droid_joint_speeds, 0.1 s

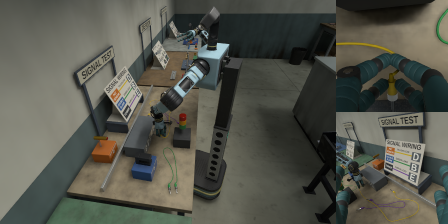R joints -4 60 44 100 -43 90 -128, 398 -366 543, 37 91 -16, 89 -40 -21, 112, tips 19 -66 131, 19 66 131, -19 66 131, -19 -66 131. L joints 40 84 -89 117 65 -54 -37, 259 357 55, -12 -3 -99, -22 97 0, 0, tips 19 3 131, 19 -7 132, -19 -12 131, -19 11 131. Torso joints 893. Base. Camera -228 1213 973, 37 -72 -59, -90 -44 -3

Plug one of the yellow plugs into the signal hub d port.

[0.00, 0.00, 0.00, 0.00, 0.00, 0.00, 0.00, 0.00, 0.000, 0.000, 0.000, 0.000, 0.000, 0.000, 0.000, 0.000, 0.000, 0.000, 0.000, 0.000, 0.00, 0.00, 0.00, 0.00, 0.00, 0.00, 0.00, 1.00, 0.000, 0.000, 0.000, 0.000, 0.000, 0.000, 0.000, 0.000, 0.000, 0.000, 0.000, 0.000, 0.000, 0.000, 0.000, 0.00]
